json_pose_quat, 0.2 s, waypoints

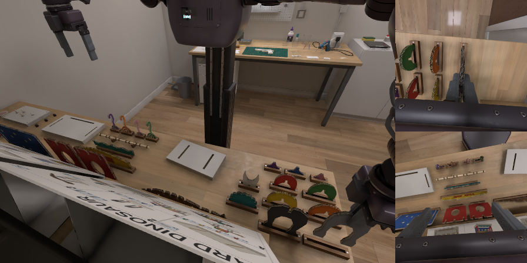R 412 -301 425, 0 0 -100, 0 100 0, 110. L 489 540 162, 0 0 -100, 100 8 0, 6. Base. Camera 799 323 586, -68 -36 -64, -43 90 -5
{"right": {"position": [0.412, -0.301, 0.425], "rotation": [0.001, 0.000, -1.000, 0.000], "gripper": 0.110}, "left": {"position": [0.489, 0.540, 0.162], "rotation": [0.001, 0.679, 0.734, 0.002], "gripper": 0.006}, "base": [0.000, 0.000, 0.000]}

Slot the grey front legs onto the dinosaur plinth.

{"right": {"rotation": [0.000, 0.000, -1.000, 0.000]}, "left": {"position": [0.490, 0.539, 0.214], "rotation": [0.006, 0.689, 0.725, -0.012], "gripper": 0.000}, "base": [0.000, 0.000, -0.001]}
